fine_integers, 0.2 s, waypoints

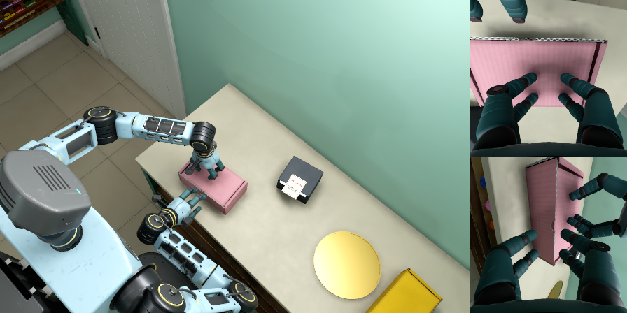R 373 -14 89, 79 5 -62, 61 4 79, 34, tips 18 -24 131, 19 25 131, -19 25 131, -19 -25 131. L 482 38 87, 1 0 -100, -7 100 0, 34, tips 18 25 131, 19 -25 131, -19 -25 131, -19 25 131. Base. Camera 111 -406 1270, 35 30 -89, 66 -75 1
37316,-1361,8899,16327,17413,8505,3351,1826,-2439,13062,1857,2532,13135,-1857,2506,13101,-1857,-2451,13122,48171,3798,8706,-1046,31277,6,3410,1832,2502,13129,1857,-2528,13130,-1857,-2483,13079,-1857,2470,13082,0,0,0

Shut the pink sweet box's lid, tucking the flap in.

37368,-1351,8882,16331,17419,8498,3354,1822,-2470,13033,1857,2483,13152,-1857,2470,13094,-1857,-2488,13130,48179,3844,8195,-1037,31379,-29,3402,1837,2513,13133,1857,-2421,13102,-1857,-2557,13167,-1857,2566,13191,14,-7,2
